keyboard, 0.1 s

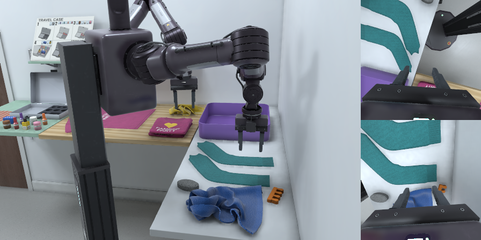R 235 503 1100, 0 100 0, 97 0 -24, 60. L 1 406 1342, 0 100 1, -100 0 0, 60. Base. Camera 645, -1 33 94, 100 4 0

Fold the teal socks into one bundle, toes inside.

R> d4 f3 x3 L> d4 f10 s2 q8 x3
